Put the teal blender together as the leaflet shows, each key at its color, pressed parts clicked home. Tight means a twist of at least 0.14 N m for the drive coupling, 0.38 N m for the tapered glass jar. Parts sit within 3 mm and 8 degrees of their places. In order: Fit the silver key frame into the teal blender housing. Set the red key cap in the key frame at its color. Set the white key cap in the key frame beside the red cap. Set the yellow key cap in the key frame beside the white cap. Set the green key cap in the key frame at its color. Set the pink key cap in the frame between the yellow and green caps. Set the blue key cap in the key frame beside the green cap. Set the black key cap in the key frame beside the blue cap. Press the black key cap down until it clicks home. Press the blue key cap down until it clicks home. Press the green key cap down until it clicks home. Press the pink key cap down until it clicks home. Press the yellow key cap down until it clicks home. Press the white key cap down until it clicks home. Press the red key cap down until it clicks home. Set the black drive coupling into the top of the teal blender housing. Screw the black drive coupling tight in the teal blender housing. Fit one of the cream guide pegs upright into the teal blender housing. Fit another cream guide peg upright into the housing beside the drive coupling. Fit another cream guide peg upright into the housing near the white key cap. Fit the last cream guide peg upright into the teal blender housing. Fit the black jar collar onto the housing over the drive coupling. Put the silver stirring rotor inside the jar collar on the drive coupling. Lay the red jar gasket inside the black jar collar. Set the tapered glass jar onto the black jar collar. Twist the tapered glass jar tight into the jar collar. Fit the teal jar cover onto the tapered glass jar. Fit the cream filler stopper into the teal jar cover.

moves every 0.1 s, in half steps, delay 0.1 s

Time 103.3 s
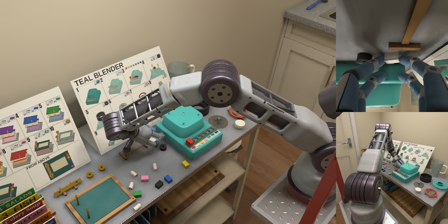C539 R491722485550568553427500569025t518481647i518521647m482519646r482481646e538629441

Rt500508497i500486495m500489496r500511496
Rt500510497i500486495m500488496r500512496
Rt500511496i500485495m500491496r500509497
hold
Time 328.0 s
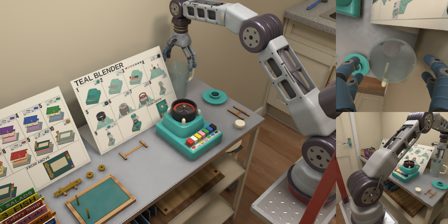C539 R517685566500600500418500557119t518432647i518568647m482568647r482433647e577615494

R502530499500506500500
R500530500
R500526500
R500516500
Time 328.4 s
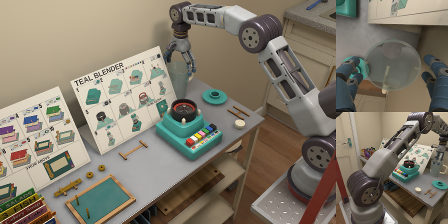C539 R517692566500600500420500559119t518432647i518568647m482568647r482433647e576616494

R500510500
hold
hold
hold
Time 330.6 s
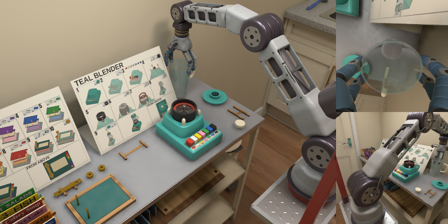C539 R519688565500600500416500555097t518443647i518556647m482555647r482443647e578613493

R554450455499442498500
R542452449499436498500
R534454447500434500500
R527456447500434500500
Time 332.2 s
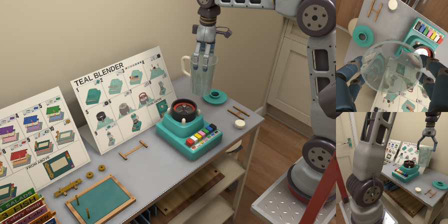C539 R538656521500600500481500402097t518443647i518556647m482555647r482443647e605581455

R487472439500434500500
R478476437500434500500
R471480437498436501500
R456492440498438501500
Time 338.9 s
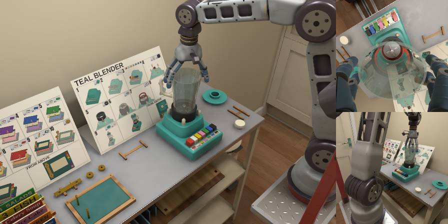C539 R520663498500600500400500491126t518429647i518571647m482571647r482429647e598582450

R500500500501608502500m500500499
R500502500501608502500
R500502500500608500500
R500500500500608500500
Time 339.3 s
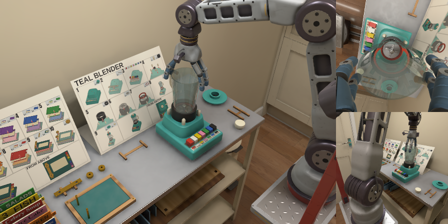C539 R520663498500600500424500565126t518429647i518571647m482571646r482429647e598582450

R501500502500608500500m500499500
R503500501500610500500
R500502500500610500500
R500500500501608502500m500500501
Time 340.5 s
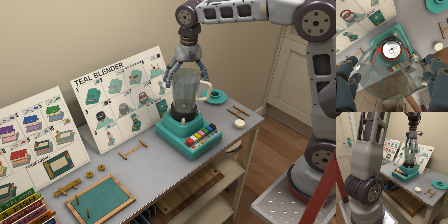C539 R520663498500600500600500504126t518429647i518571647m482571647r482429647e598582450

R500500500500554500500m500499501
R500500500500534500500m500498501
R498496501500504500500
R499492498500474500500
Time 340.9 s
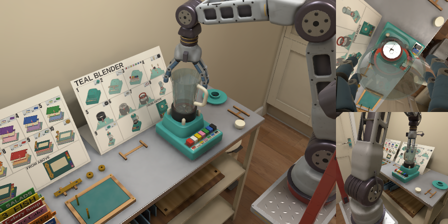C539 R520663498500600500596500471126t518429647i518571647m482571647r482429647e598582450

R500490500500446500500m500499500
R500490500500426500500m500501500
R500488500500412500500
R500488500500406500500
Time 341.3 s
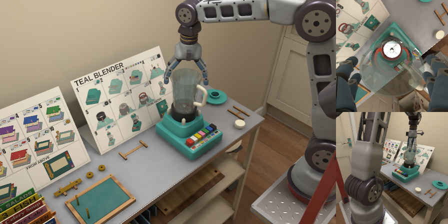C539 R520661498500600500599500514126t518429647i518571647m482571647r482429647e599582450

R500488500500404500500
R500488500500402500500
R500488500500402500500
R500492500500402500500
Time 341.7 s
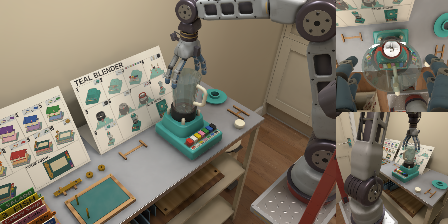C539 R520659498500600500572500569126t518429647i518571647m482571647r482429647e599581450

R500496500500402500500
R500498500500402500500
R500500500500402500500
R500500500499402498500
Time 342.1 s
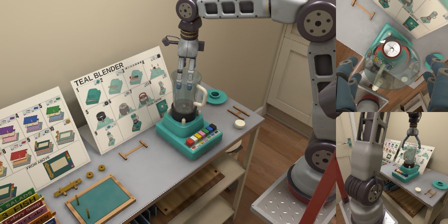C539 R520658498500600500498500600126t518429647i518571647m482571647r482429647e599581449

R500500500499402498500
R500500500500402500500
R500500500500402500500
R500500500500402500500
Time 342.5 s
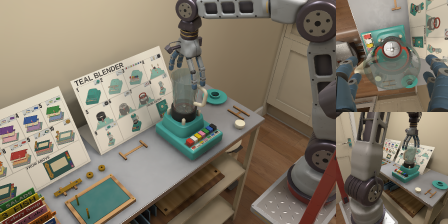C539 R520658498500600500439500579126t518429647i518571647m482571647r482429647e599581449

R500502500500402500500
R501506502500404500500
R500516500499410498500
R500522500500420500500
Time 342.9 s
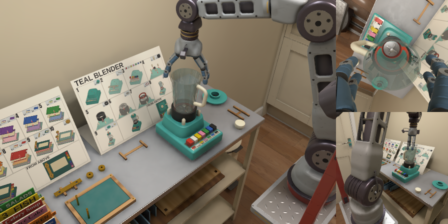C539 R520658498500600500402500518126t518429647i518571647m482571647r482429647e599581450

R500524500500440500500
R500520500500464500500
R500514500500502500500
R500504500500538500500
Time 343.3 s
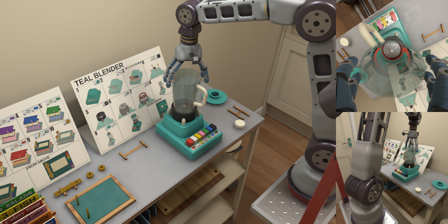C539 R520663498500600500404500473126t518429647i518571647m482571647r482429647e598582450

R500500500500574500500
R500500500500598500500
R500500500500606500500
R500500500500608500500
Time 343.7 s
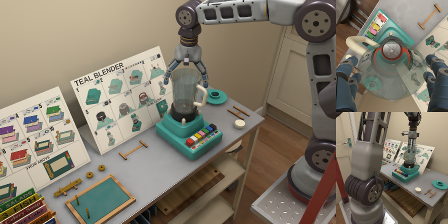C539 R520663498500600500405500531126t518429647i518571647m482571647r482429647e598582450

R499500498500608500500
R500500500500608500500
R500500500500608500500
R500502500501608502500t501501500
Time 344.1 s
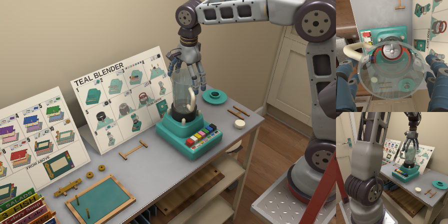C539 R520664498500600500456500590126t518428647i518571647m482571647r482429647e598582450

R499502498501608502500
R500500500500610500500
R498500501500610500500
R498500501500608500500t500501500
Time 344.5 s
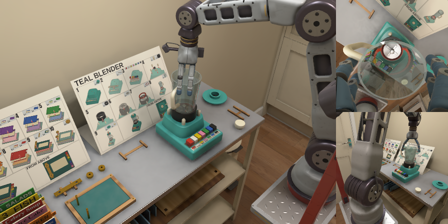C539 R520664498500600500534500594126t519429647i518571647m482571647r482429647e598582450

R500500500500608500500
R500502500500608500500
R500502500500608500500
R500500500500602500500
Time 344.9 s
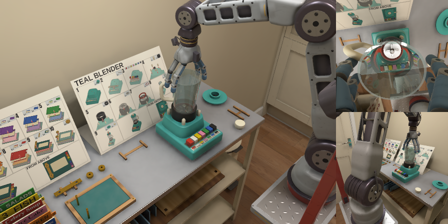C539 R520664498500600500587500550126t518429646i518571647m482571647r482429647e598582450

R501500502500564500500
R501500502500524500500
hold
hold
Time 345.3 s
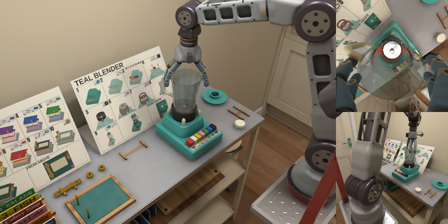C539 R520664498500600500600500503126t518429646i518571647m482571647r482429647e598582450

R500500500500528500500
R500500500500554500500
R500500500500552500500
R500500500500536500500
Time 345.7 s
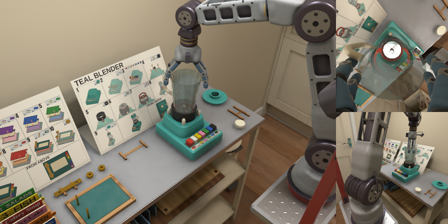C539 R520664498500600500599500484126t518429646i518571647m482571647r482429647e598582450

R500500500500520500500t501501501
hold
hold
hold
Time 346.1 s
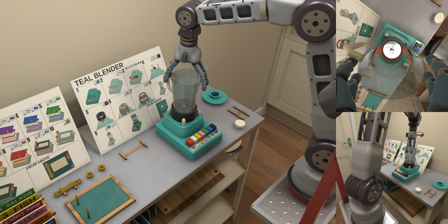C539 R520664498500600500594500467126t519429647i518571647m482571647r482429647e598582450

R500494500500492500500t500504500i500497500m500498500r500503500
R500486500500484500500t500507500i500493500m500494500r500507500
R500474500500488500500t500509500i500491500m500491500r500509500
R498464501500490500500t500509499i500490499m500490499r500510499
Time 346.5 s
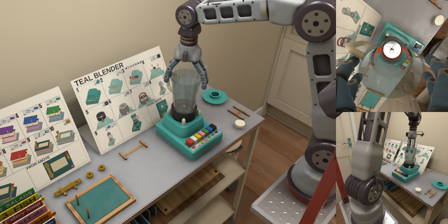C539 R520663498500600500596500472118t519433647i518567647m482568647r482433647e598582450

R498456504500466500500t500507499i500490499m500490499r500510499
R494454509500438500500t500506500i500490500m500490500r500510500
R490464514500418500500t500505500i500503500m500490500r500510500
R485478517500406500500t500506500m500489500r500511500
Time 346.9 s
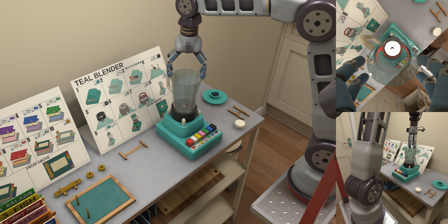C539 R519653500500600500600500506093t519444647i518554646m482554647r482447646e598582450

R485488520500402500500t500507500i500506500m500489500r500511500
R485492520500404500500t500508500m500489500r500505500
R486494519500404500500t500508500m500495500r500505500
R486496519500402500500t500507500m500496500r500505500
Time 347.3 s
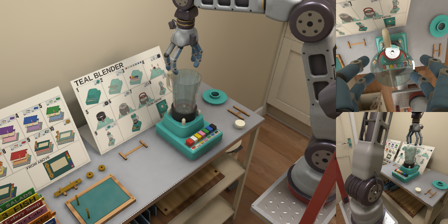C539 R516650503500600500577500563092t519452647i518560647m482542647r482457646e595583453

R486498519500402500500t500506500r500504500
R488500518500404500500t500496500i500496501m500497500r500503500
R487500516500404500500t500503500i500484501m500488499r500512499
R487500516500402500500i500497500m500499500r500501500
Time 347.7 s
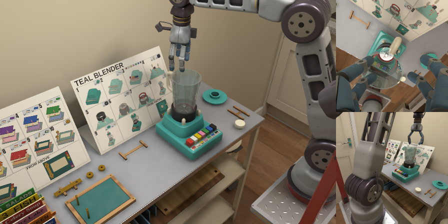C539 R513649508500600500507500600085t519457647i518558647m482538647r482462646e591586456

R485504517500402500500i500498499m500503500r500498500
R488504518500402500500i500499499
R487504516500404500500i500493499
R487506516500404500500i500491500m500501500
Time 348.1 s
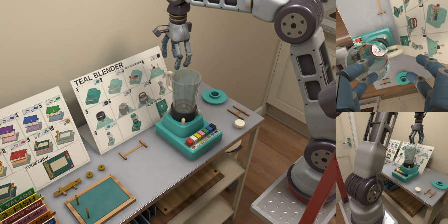C539 R511650511500600500446500584075t519462647i518552647m482537647r482463646e589588458

R487506516500402500500i500489500
R488508518500402500500i500494500
R486510519500404500500i500495500
R486514519500404500500i500497500
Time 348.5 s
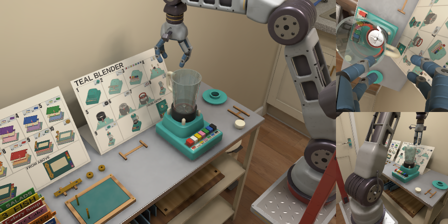C539 R508651514500600500404500528064t519462647i518541646m482538647r482463646e585590461

R487518516500404500500
R489518515500408500500
R492520513500422500500
R494520509500438500500i500499500
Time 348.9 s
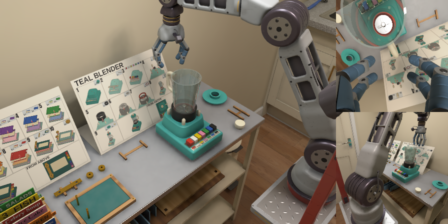C539 R505655519500600500412500453061t519462647i518539646m482538647r482463646e581593465

R496516505500458500500
R498510501500476500500
R500506500500488500500
hold
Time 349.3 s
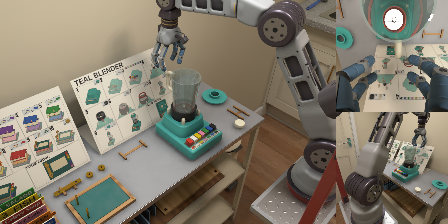C539 R504658520500600499428500431060t519462647i518538646m482538647r482463646e581594465

hold
hold
R499508498
R499520498
R499534498502498499500
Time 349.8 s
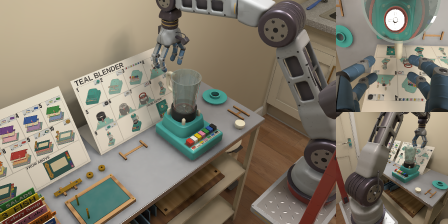C539 R504659519500600500429500430060t519462647i518538646m482538647r482463646e581594465

R499544498
R500550500
R501550502
R500548500
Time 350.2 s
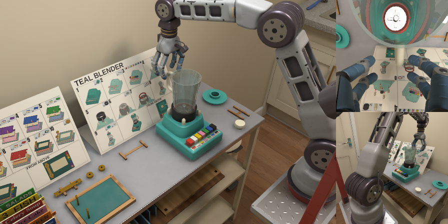C539 R504668519501600500430501429060t519462647i518538646m482538647r482463646e580594465

R500546500
R500534500
R501520502
R505508504501508502500
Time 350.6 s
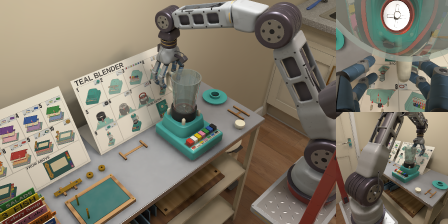C539 R504677519501600500430501429060t519462647i518538646m482538647r482463646e579595466

R513504508500516500500
R521498512500526500500
R527500515500534500500
R536500517501544502500
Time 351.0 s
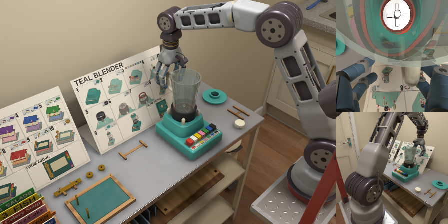C539 R507678521500600500420501440061t519462647i518539647m482538647r482463646e581594467

R544500518500552500500
R552498512500558500500i500498500
R559500508500564500500
R562500501500568500500i500497500
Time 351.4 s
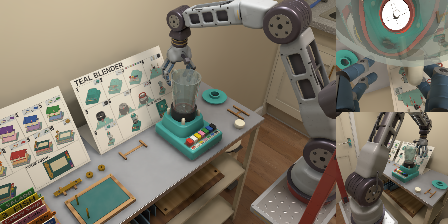C539 R517678524500600500403500476062t519462647i518540647m482538647r482463646e588590466

R561500494500568500500
R560500485500566500500
R558500479500568500500i500497500
R555500471500568500500
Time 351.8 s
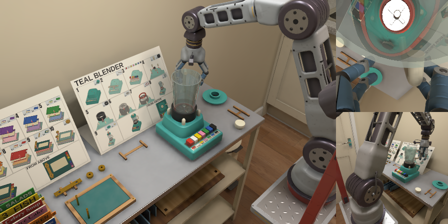C539 R529679523500600500402500520061t519462647i518539647m482538647r482463646e595586463

R551500465500566500500i500497500
R539500465500558500500i500497500
R530500467500548500500
R522500472500538500500
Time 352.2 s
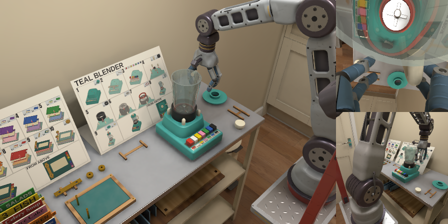C539 R539679516500600501423499563060t519462647i518538647m482538647r482463646e603582456

R516498477499530498500
R510500483499520498500
R508500487500514500500i500494499
hold
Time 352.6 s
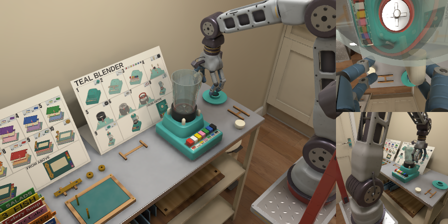C539 R543679511500600501441500580064t519462647i518541647m482538647r482463646e607580452

Ri500492499
Ri500491499
Ri500491499
R502500499499500498500i500490499
R504500495500506500500i500490499
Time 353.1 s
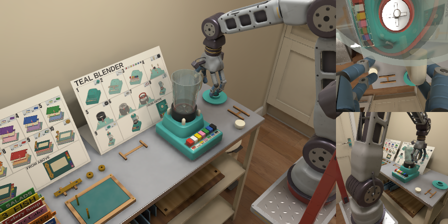C539 R543679511500600501442499582063t519462647i518541647m482538647r482463646e607580452

R505500489500510500500i500489499
R506498488500512500500
R506500491500510500500i500488499
hold
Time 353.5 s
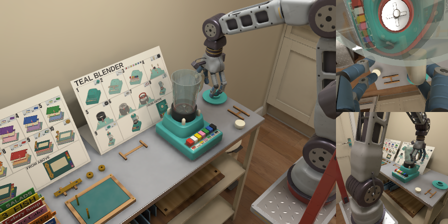C539 R544679509500600501449499586063t519462647i518541647m482538647r482463646e608579451

Ri500487498
hold
hold
R493498515499480498500i500487498
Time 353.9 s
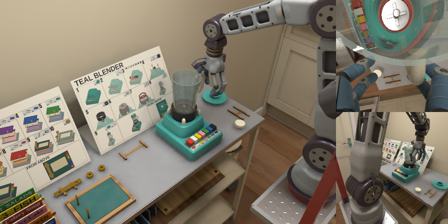C539 R544679509500600501450499587062t519462647i518540646m482538647r482463646e608579450

R484498530499460498500
R477498538498450501500
R477492533500452500500i500500501
R483478521500470500500i500508502
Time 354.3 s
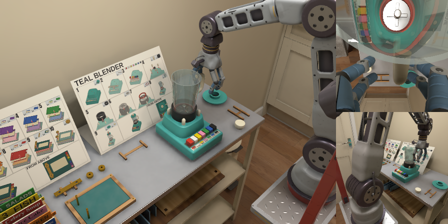C539 R541678514500600500428500570050t519462647i518528645m482538647r482463646e605581454

R493460507i500509501
R498428501
R503414505500502500500i500504500
R517464532500514500500
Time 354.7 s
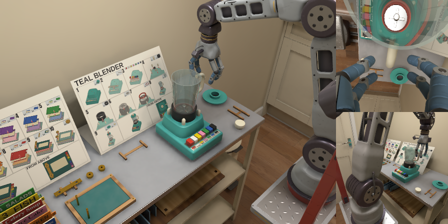C539 R539667516500600500423500563059t519462647i518537646m482538647r482463646e605581454

R532534563500528500500
R538574576500538500500
R539582573500544500500
R536584570500548500500
